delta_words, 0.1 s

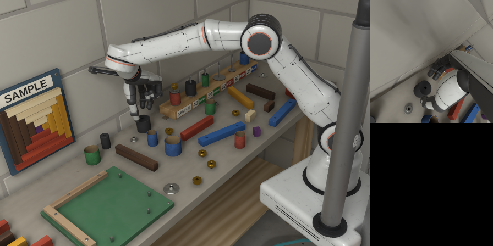R -194 746 1269, 0 100 0, 29 0 96, 63, tips 21 24 176, 33 108 178, 9 108 177, -14 57 94, -30 55 85. Base. Camera 832, -3 54 84, 100 5 0

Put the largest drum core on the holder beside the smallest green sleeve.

R right 1 down 3 away 1i500499500r500499499l500500500 B500500500
